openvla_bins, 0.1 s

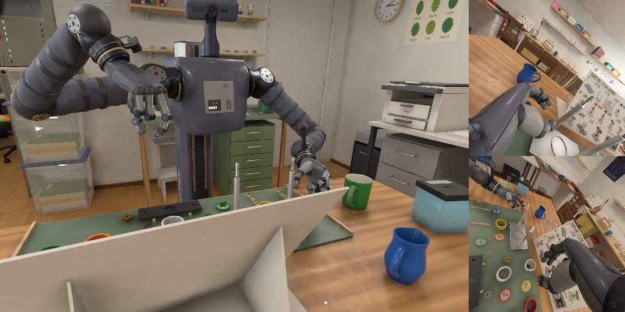R -172 -55 544, -1 95 31, 95 11 -31, 26, tips 15 26 124, 23 66 125, 6 68 125, -10 40 66, -21 39 59. L 181 80 687, -62 46 -63, -77 -21 60, 27, tips 15 -26 124, 23 -68 125, 7 -68 125, -10 -41 65, -21 -39 59. Base. Camera 411, 2 -95 -31

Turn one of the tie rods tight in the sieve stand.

140 128 130 129 113 123 39 129 133 126 128 125 127 128 125 127 128 128 127 128 128 126 134 126 130 137 138 121 72 128 128 128 128 128 128 128 128 128 128 129 129 128 128 128 128 128 128
